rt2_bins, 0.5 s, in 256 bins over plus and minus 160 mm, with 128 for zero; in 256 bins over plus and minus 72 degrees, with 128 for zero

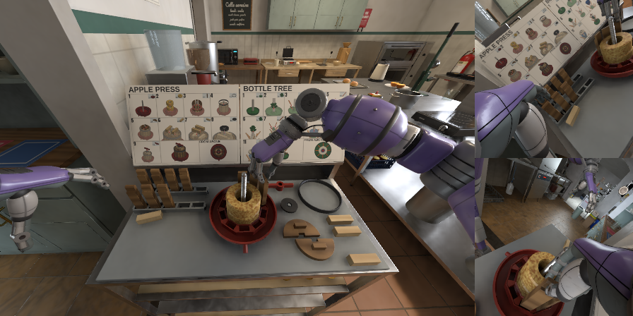R 447 -165 188, 0 2 -100, -9 100 2, 5, tips 15 38 125, 24 57 126, 6 58 125, -10 42 56. L 393 274 230, 0 0 -100, -87 49 0, 96, tips 15 24 116, 21 -118 116, 4 -118 118, -13 -119 114. Base. Head -12 38. Camera 137 -18 517, 77 -16 -61, -21 -98 0

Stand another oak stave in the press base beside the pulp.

0 128 128 121 128 128 128 255 128 128 128 128 128 128 128 128 128 128 128 128 128 128 128 128 128 128 0 128 128 128 128 128 128 128 128 128 128 128 128 128 128 128 128 128
